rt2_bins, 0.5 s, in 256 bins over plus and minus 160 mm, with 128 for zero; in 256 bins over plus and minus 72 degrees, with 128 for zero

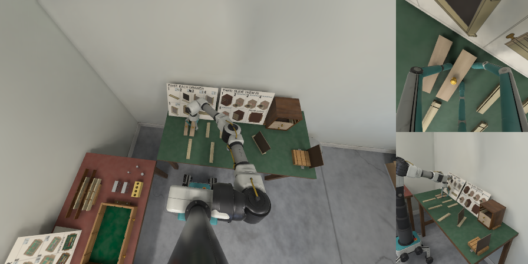R 601 106 12, 0 0 -100, 0 -100 0, 57, tips 0 -35 200, 30 17 199, -30 18 199. Base. Camera 38 4 1181, 39 5 -92, 12 -99 0

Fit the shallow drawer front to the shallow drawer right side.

0 128 128 128 128 128 128 182 128 127 128 121 125 128 129 127 128 128 128 128
